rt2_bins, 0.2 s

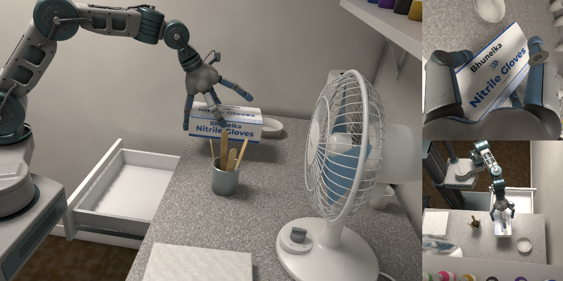R 451 -448 425, 11 -51 -85, -97 -22 0, 115, tips 0 -65 157, 98 0 156, 0 68 158, -112 0 147. Camera -472 -535 844, 87 10 -49, 15 -99 7

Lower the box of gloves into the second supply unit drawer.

0 135 165 129 127 128 157 96 128 128 128 128 128 128 128 128 128 128 128 128
